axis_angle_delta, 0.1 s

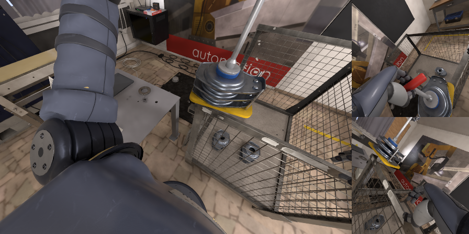R 460 -272 1005, 33 33 -88, 62 63 47, 30, tips 15 24 125, 24 69 125, 6 69 125, -10 40 66, -21 39 60. L 505 122 1323, -1 0 -100, -92 40 1, 9, tips 17 -39 122, 22 -64 125, 4 -62 125, -10 -43 56, -22 -42 51. Base. Head 38 54. Camera 112 47 1357, 46 36 -81, 62 -79 0

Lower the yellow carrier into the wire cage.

right position: -0.3 -0.1 0.1; rotation: 0.31 -0.95 0.00 0.2; gripper: 3.0; thumb: 0.0 0.0 0.0; index: 0.0 0.0 0.0; middle: 0.0 0.0 0.0; ring: 0.0 0.0 0.0; little: 0.0 0.0 0.0
left position: -0.4 -0.2 1.2; rotation: -0.37 -0.92 -0.11 0.7; gripper: 0.0; thumb: 0.3 -3.1 -1.8; index: -0.1 1.9 -0.8; middle: 0.2 1.6 -0.9; ring: 0.0 0.1 0.0; little: 0.1 0.1 0.1
base: 0.0 0.0 0.0
